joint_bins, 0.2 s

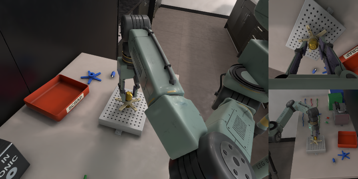R joints -56 104 67 124 -116 -100 -2, 577 -60 101, 0 0 -100, 94 33 0, 35. Torso joints 605. Base. Camera 583 367 511, -4 -74 -67, -100 -3 9

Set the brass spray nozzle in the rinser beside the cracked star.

127 127 128 129 129 129 209 74 128 128 128 128
